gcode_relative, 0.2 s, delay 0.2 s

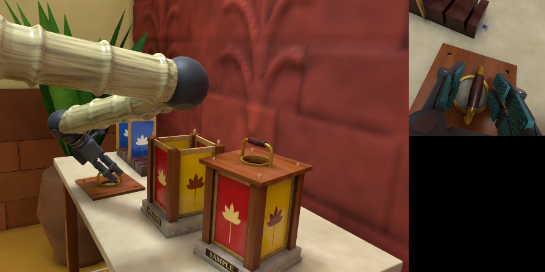R 547 212 812, 64 7 -77, 11 -99 0, 50. Base. Camera 223 -915 1233, 50 83 -24, 86 -51 5

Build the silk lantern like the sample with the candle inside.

G91 G1 X0.1 Y-0.1 Z0.8 A0.0 B0.0 C0.0 S0.1
